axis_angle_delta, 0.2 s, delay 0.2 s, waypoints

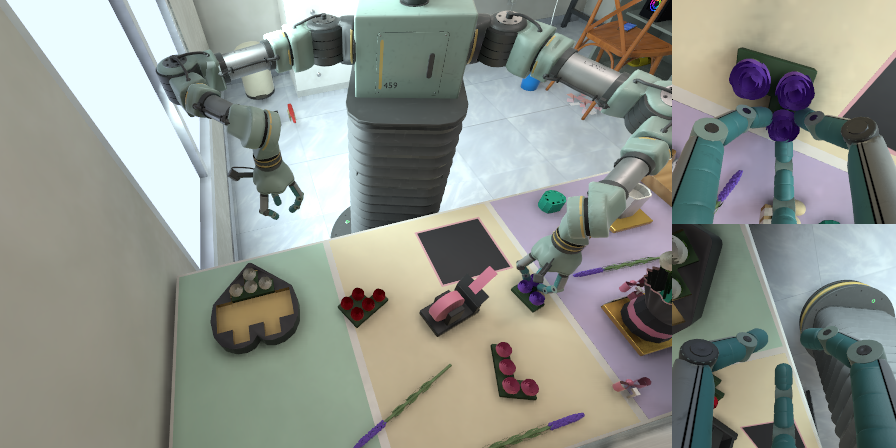R 406 -300 149, 0 0 -100, -90 43 0, 34, tips 0 -25 147, 22 13 146, -22 12 146. L 493 332 36, 0 0 -100, -17 -99 0, 24, tips 0 19 147, 18 -11 147, -17 -10 147. Base. Camera 947 -62 791, -61 -12 -78, -11 99 -6

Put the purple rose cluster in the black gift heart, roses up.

right position: 0.0 -0.1 0.0; gripper: 3.5; thumb: 0.0 0.0 0.0; index: 0.0 0.0 0.0; middle: 0.0 0.0 0.0
left position: 0.0 -0.1 1.1; rotation: 0.06 -0.30 0.95 0.4; gripper: 0.9; thumb: 0.0 -0.6 -0.3; index: -0.9 0.5 -0.5; middle: 0.8 0.4 -0.4
